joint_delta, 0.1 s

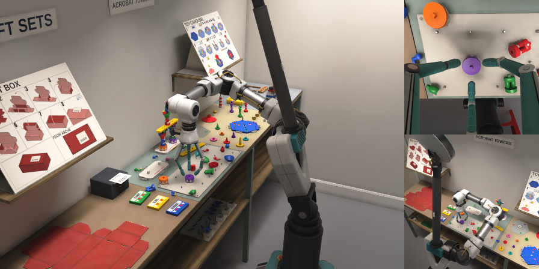R joints 130 17 -98 98 -71 86 23, 504 73 47, 0 0 -100, -56 -83 0, 47, tips 0 -30 200, 26 15 200, -26 15 199. Torso joints 128. Camera -229 1682 1002, 35 -84 -40, -92 -39 0

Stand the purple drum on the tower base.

R495500494502495493515501t500500500i500500500m500500500
